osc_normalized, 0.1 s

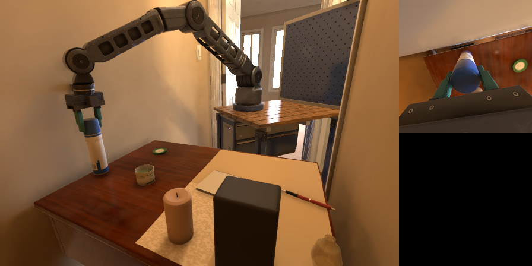R 1024 244 192, 5 -5 -100, -70 -71 0, 56. Camera 855 1004 361, -30 -90 -31, -94 33 -5

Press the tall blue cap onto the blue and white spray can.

[0.001, -0.001, -0.007, 0.000, 0.000, 0.000, 0.18]
